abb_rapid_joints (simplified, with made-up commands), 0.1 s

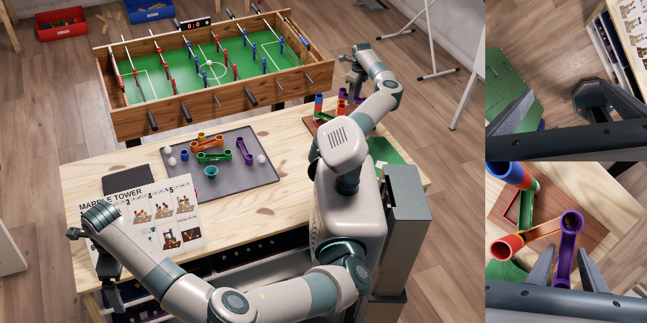R joints 98 132 -97 55 -94 86 -39, -144 -916 143, 0 0 -100, -62 -78 0, 43. L joints 131 36 -113 81 121 -98 40, 628 270 501, 0 0 -100, 0 -100 0, 128. Torso joints 736. Base. Camera 295 916 1610, 3 -70 -72, -100 -3 -2
T_ROB_R: MoveAbsJ [98.2,132.1,-97.1,54.5,-93.6,85.7,-38.5], v10, fine, tool0;
T_ROB_R: g_MoveTo 43.4;
T_ROB_L: MoveAbsJ [130.6,35.8,-113.4,80.6,121.2,-97.7,40.2], v10, fine, tool0;
T_ROB_L: g_MoveTo 128.0;
Set_torso [735.7];
Set_base [0.0,0.0,0.0];

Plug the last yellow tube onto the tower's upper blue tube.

T_ROB_R: MoveAbsJ [95.6,132.2,-94.5,55.2,-92.5,87.3,-38.2], v150, fine, tool0;
Set_base [-0.1,0.0,0.0];
